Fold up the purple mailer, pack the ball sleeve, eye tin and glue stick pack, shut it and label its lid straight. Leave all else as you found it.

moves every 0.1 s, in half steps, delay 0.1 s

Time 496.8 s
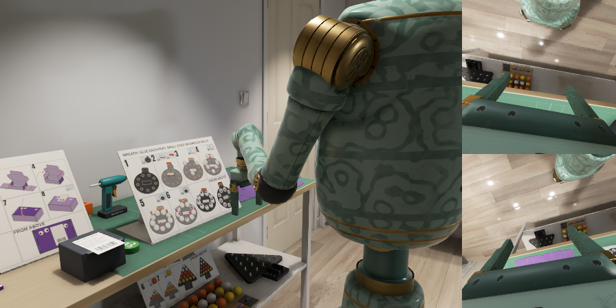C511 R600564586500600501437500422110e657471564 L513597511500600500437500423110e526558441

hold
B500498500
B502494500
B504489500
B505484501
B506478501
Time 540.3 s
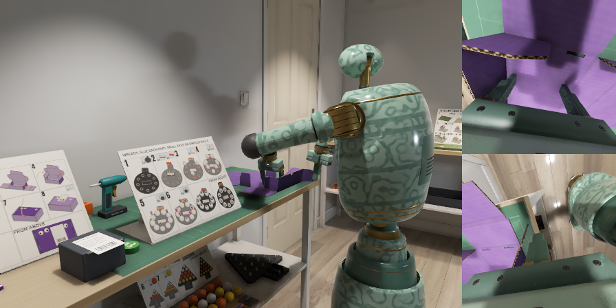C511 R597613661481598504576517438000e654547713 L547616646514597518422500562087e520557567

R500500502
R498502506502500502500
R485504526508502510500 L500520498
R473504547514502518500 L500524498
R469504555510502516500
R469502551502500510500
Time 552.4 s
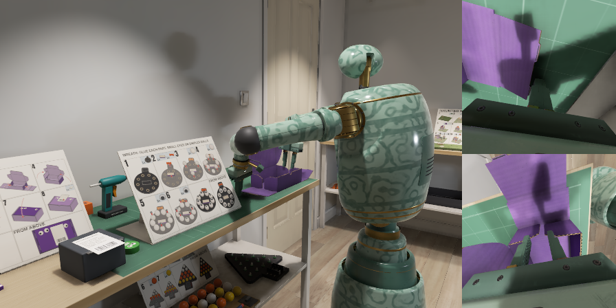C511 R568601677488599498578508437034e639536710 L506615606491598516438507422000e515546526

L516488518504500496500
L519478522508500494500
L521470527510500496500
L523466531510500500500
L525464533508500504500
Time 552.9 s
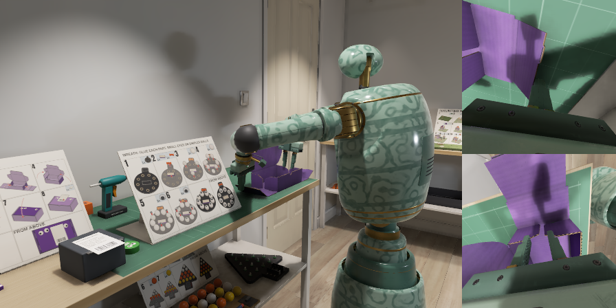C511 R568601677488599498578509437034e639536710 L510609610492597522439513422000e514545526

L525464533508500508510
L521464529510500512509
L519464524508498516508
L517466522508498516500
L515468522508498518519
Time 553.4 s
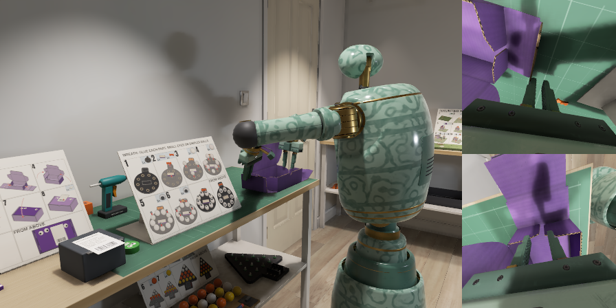C511 R568602677488599498578508438034e639536710 L516599617481594529439512422018e513542530

L517470526508498520500
L523470533509498524515
L527478537509500526500
L529486539509500526510
L529496539507500526500
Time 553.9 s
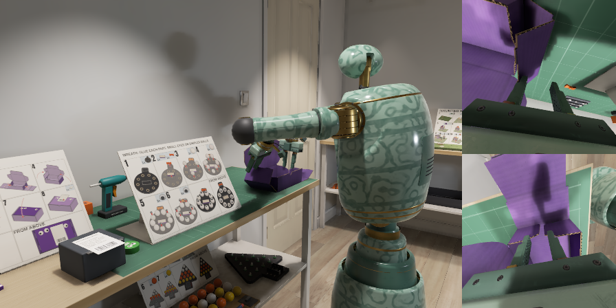C511 R568602677488599498578508438034e639536710 L521592625460584537438505422056e512540538

L531504541505500522500
L533512543504500512500
L531520541502500504508
L525528533
L519534522498502500494
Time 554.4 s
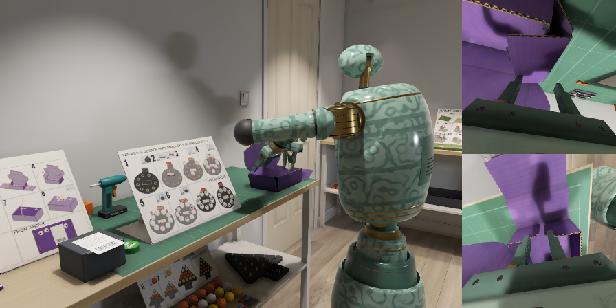C511 R568602677488599498578508438034e639536710 L530594635449576540438500421064e514543555

L512534514
L508536510500500498485
L506536508
L504540506498500500484e506518508
L500536502e504514502
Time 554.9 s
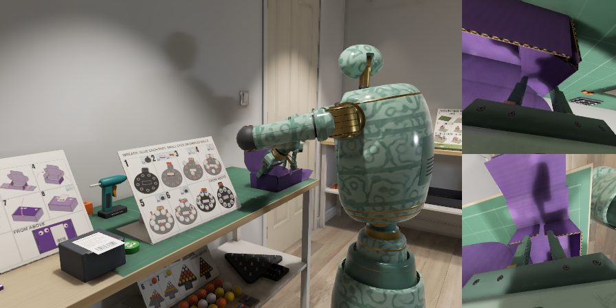C511 R568601677488599498578508438034e639536710 L532603639449576540438500421032e516549560

L498536498500502498490e502516492
L494530494500502498486
L492528492498500498490
L494522494498500498491
L494520494
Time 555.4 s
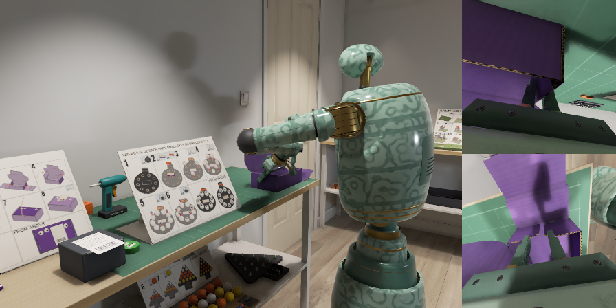C511 R568601677488599498578508438034e639536710 L531608637448576540438500421011e517552559

L496526496
L496536498
L496536498
L496534498498500498503
L496530498498500498500
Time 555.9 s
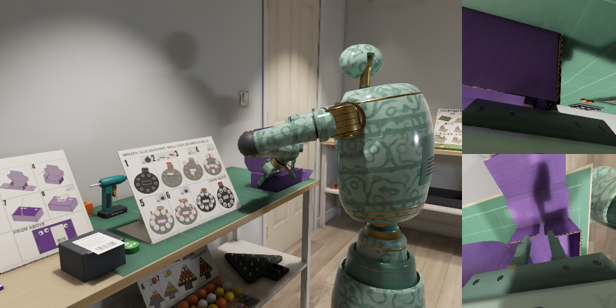C511 R568601677488599498578509438034e639536710 L531612637449576540438500422011e517554558

L496528498
hold
hold
hold
hold
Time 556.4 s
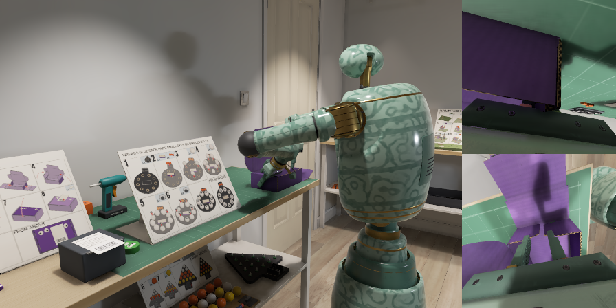C511 R568602677488599498578509438034e639536710 L532613636452579539438500422012e517554558

hold
L492524500504500506496
L492526500
L492528500
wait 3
L492528500504498508503
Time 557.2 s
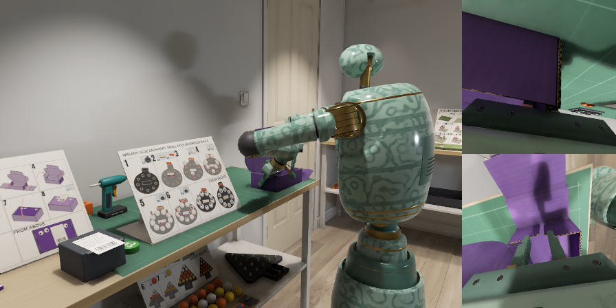C511 R568602677488599498578509438034e639536710 L532613637452579539438501422010e517554558

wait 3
L492528500504500508500
hold
hold
L492520502
R500518502500500498500 L494514504
L494508506
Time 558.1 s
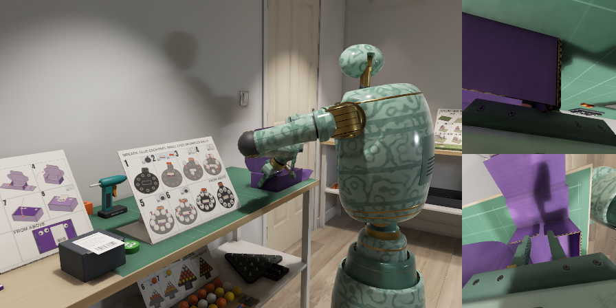C511 R568602677488599498578508437034e639536710 L532613636453579538438501422013e517554558

R500518502500500500500 L496504506504498508496
L496504506
L496506506504500506497
hold
L496508506
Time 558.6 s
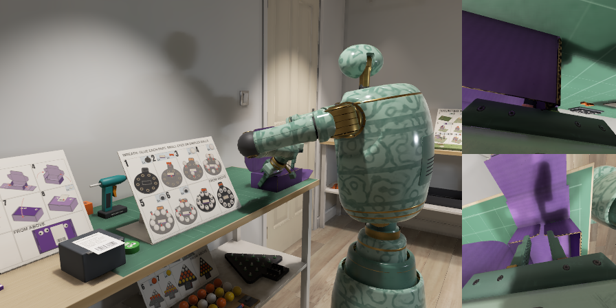C511 R568602677486599499577510437034e639536710 L532613636452579538438500422009e517554558

L494512506
L494518506504500506497
L492522506
L490528506504500506504
hold
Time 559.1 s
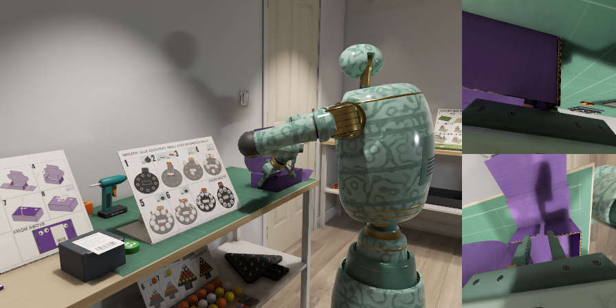C511 R568602677486599499577511438034e639536710 L532613636451579538438500422010e517554558

hold
hold
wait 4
R500508502 L492516504504498506500e502508504
R500496502500500496496 L494510504e502504506
R502470502 L496510506
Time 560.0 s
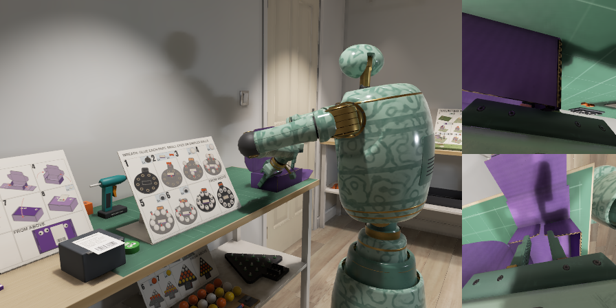C511 R568601677486599499577510438034e639536710 L532613637452579538438500422013e517554558

R506446504498504500494 L496510506
R517452526496524500500 L504512512
R531474551494548502496 L512512520
R538494565492562502500 L517512528
R540504571492566502495 L521512533
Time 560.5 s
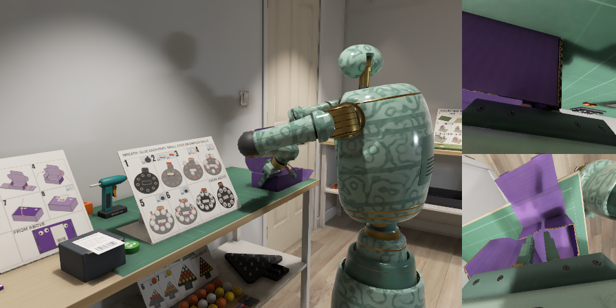C511 R572592682486599499565509424020e646530712 L533613639452578539438500422013e518555561

R540508573492566502500 L519512528
R540508573492566502495 L515512522
R540508573494566502500 L510512514
R540510571494566502500
R540518567492566502500
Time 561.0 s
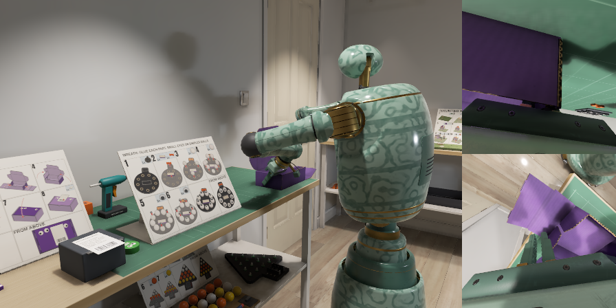C511 R583593702483599501507502400010e663530715 L537613645452578539438500422013e520556567

R539528561492566504490
R535544553494566504500
R531556543494562502500e520512498
R521564529494546502500
R512562516498526502500
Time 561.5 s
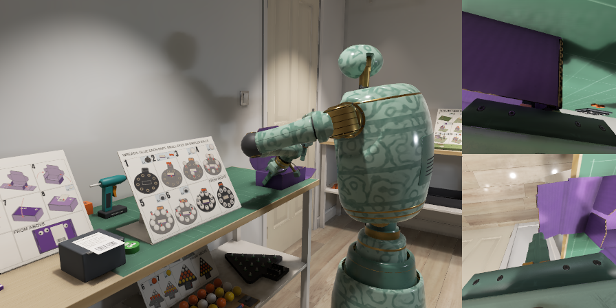C511 R593603717482598504448494415000e674533714 L538613645451578539438500422013e520556568

R506552504500510500500
R500540500
R498522500
hold
hold
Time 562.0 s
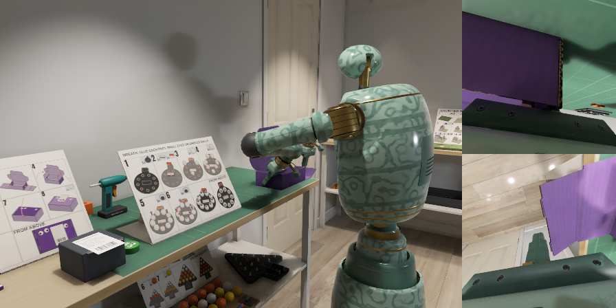C511 R595615719482598505438493422000e673538714 L538613645451578539438500422013e520556568

hold
R500502500
R496502496
R488502492498500502500
R484494488496500504500
R484482486494500504500
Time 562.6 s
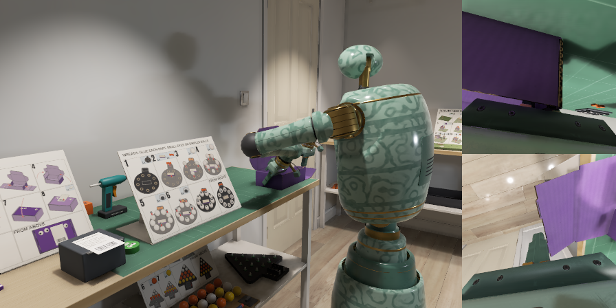C511 R593615718481598504438492422000e672538714 L538613645451578539438500422013e520556568

R484472482494500506500
R481466476498500510500
R479464473502502510500
R479462471506502510500
R479460473508502510510
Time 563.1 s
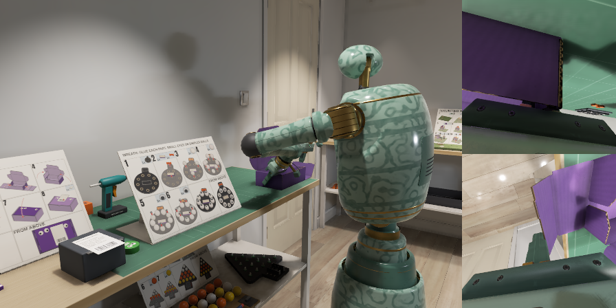C511 R589606712474596504438487422000e673536714 L538613645451578539438500422013e520557568

R481462478512502510509
R482466480514502512509
R484468482514500512500
R482468480516500512522
R479470473520502512500
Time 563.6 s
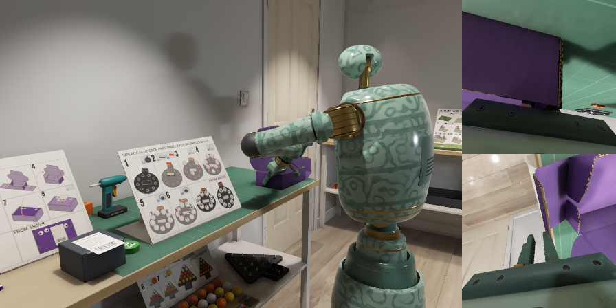C511 R584596706464592516439489422030e673533714 L538613645452578539438500422013e520556568

R475474467524502515515e472490501
R471482465524502515500
R469492463524500515510
R469502461522500513500
R469508457516500510500
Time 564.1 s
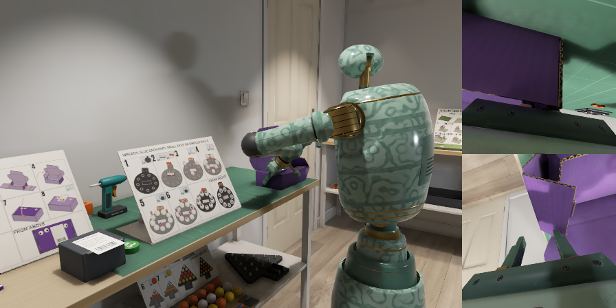C511 R577591697452580536438498422056e665532715 L538613645451578539438500422013e520556568

R467516457
R473526463502498500508
R479532473
R486534482500500498494
R492534490
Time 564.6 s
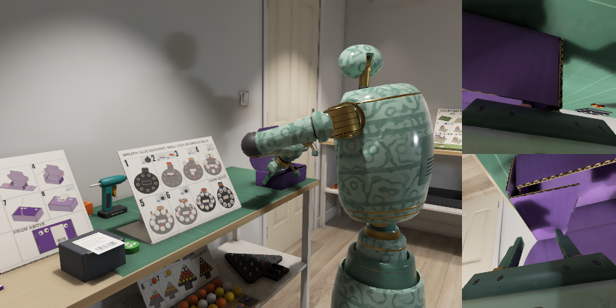C511 R569597688449576540438500422062e650537713 L538613645451578539438500422013e520556568

R494536492498498498486e486514496
R494538494e488514496
R498536498500500500484
R502534502
R504530504498500500486
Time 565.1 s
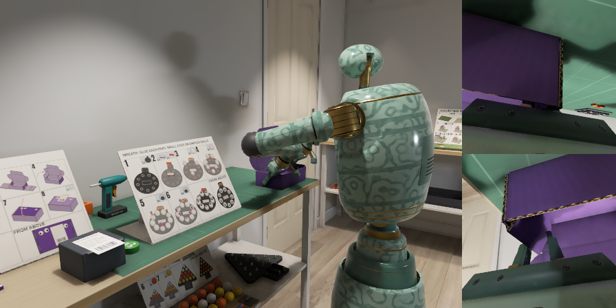C511 R568605686450576540438500422029e646541712 L538613645451578539438500422013e520556568

R508522510
R506526506
R506528506500500498496
R506528508
R504526506
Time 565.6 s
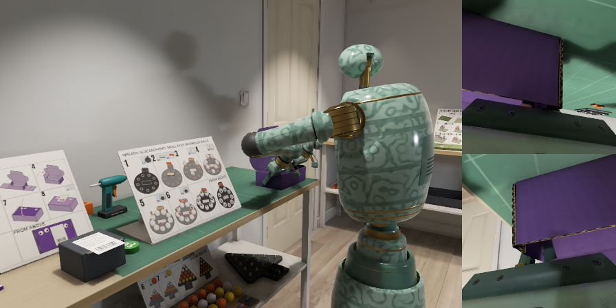C511 R570610688449576540438500421014e648545712 L538613645451578539438500422013e521556568

R502520506500500498495
hold
R502516504498500500496
hold
R500518504
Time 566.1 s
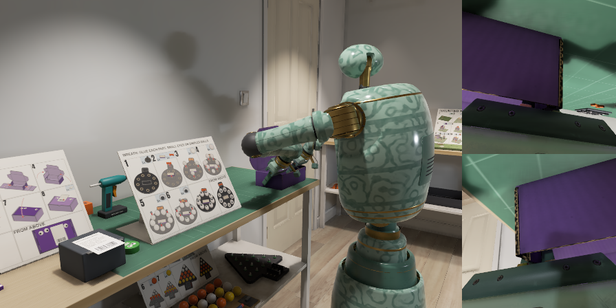C511 R570611688449577540438499422009e649545712 L538613645451578539438500422013e521556568

R500522504
R500526506
R500532506
R502536506500500500504
R502536508
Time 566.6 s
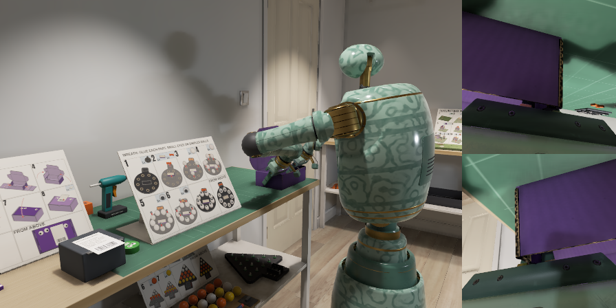C511 R570612688449576540438500421009e649546712 L538613645451578539438500422013e521556568

hold
hold
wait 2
R498524510
hold
hold
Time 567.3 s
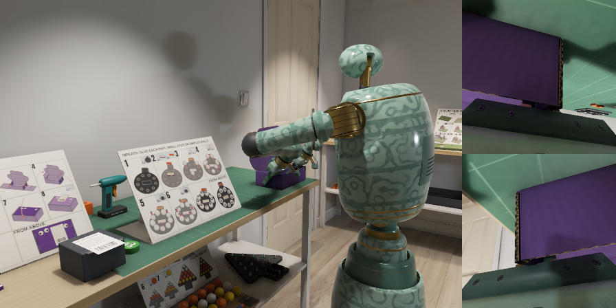C511 R570613688451579538438499421013e649546712 L538613645451578539438500421013e521556568

R498508508e498506498 L496502504
R498492506506500506522 L494494506504500504522
R496484506 L492486508504500506500
R496476504 L496478504
R500456500 L500454500e494470504
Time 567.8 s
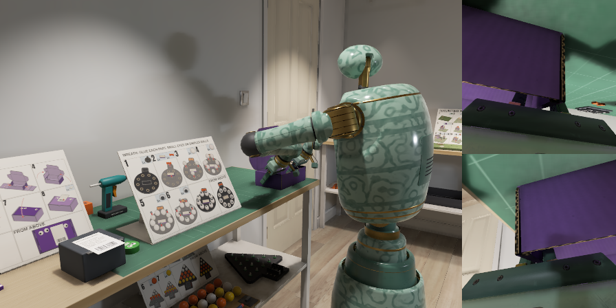C511 R570611689451578539438500421013e649545712 L537611646450577539438500422035e520556568

R502434500502500502524 L500430496500502500500e488454500
R506414504502498500500 L500416488496508500500e484442490
R514404510502496496520 L501414476490518498500
R537410523502488490500 L501436452478536495500
R559422535502480484511 L502464430466552493500
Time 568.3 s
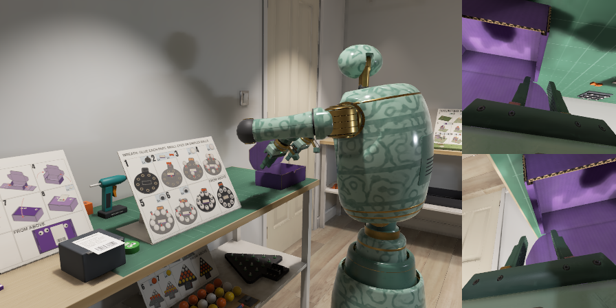C511 R573590690450577539440502420047e653534714 L537592642455580540430497429035e517543565

R569428542504476480500 L502476418462560493500
R573430544504476480511 L502478416462562493500
R577432540505476478500 L500478414462562493500
R581434536505476478510 L500478412460562493500
R583436530504474480500 L500476410460562491500
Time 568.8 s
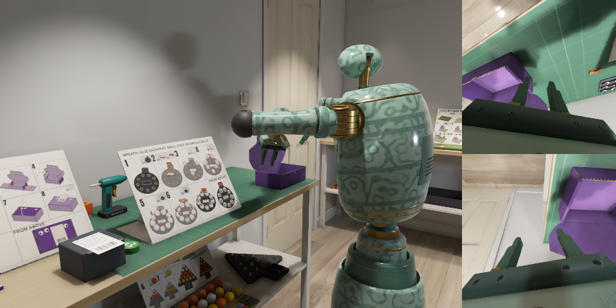C511 R592571701457584532461515409080e680525713 L537585620479594529403485480035e512534543

R583438526502476480507 L500476414462560491500
R576448518502480482500 L500480426468552493500
R560462511502484486500 L499486442474540495500
R534480507 L499492466484522498500
R510494502500498496500
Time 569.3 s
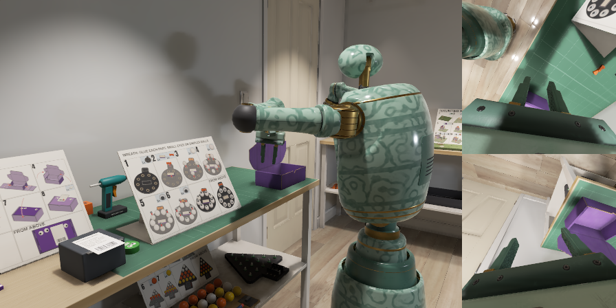C511 R611558706463589527481522404086e699526706 L537580601493599507405491530035e513528530

hold
R500500500 L500500500498500500500
hold
hold
hold
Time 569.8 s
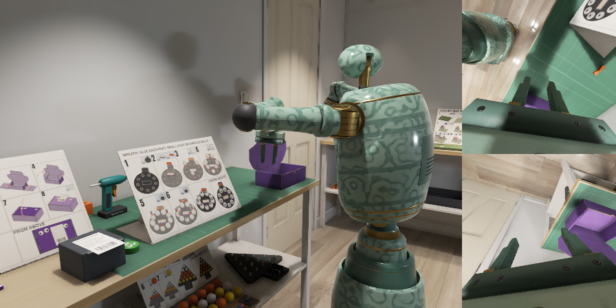C511 R612558707464589527481522404086e700526706 L537580600493600505405492531035e513528530

L500502498
R502498498
hold
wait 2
R502494500 L500494498
R502480498e500488500 L502480498e506476496
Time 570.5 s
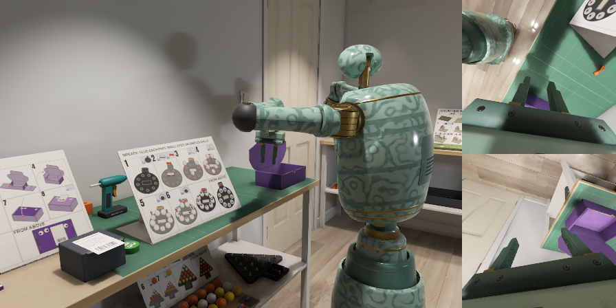C511 R612557707464589527481522404086e700526706 L537580600493600505405492531035e513528530

R502462498e498474498 L502462498e510450494
R502450498e496470500 L502450498e512440494
R502456498502500500500e496476500 L502456498e510450494
R500466500e498476500 L500464500e510458496
R500464500500500500500e498474498 L500464500e510458496
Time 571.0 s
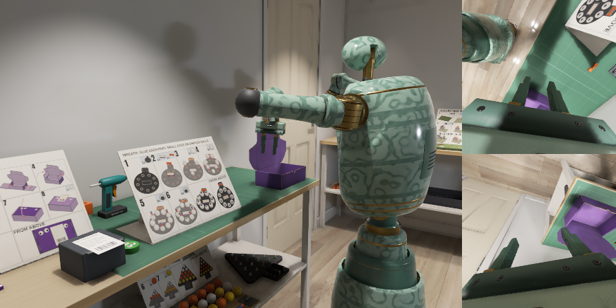C511 R612547706464589528481523404086e699521706 L537569600493600505405492531035e515516529

R500460498e496470498 L500462500e510452496
R500470500e496474498 L500468500e510456496
R498486502e498484498 Le506470498
hold
hold
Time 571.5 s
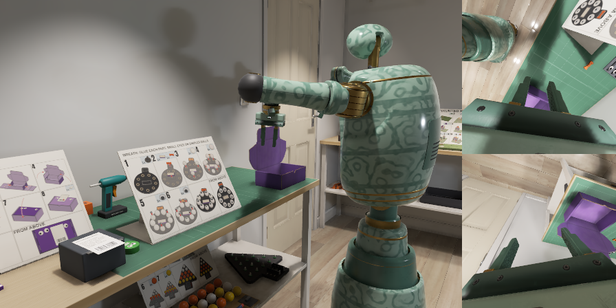C511 R612540706464589528481522404086e698514705 L537563600493600505405492531035e518505528

hold
R502498498500500500500 L500496500
R502498498
B501503503
B504509509
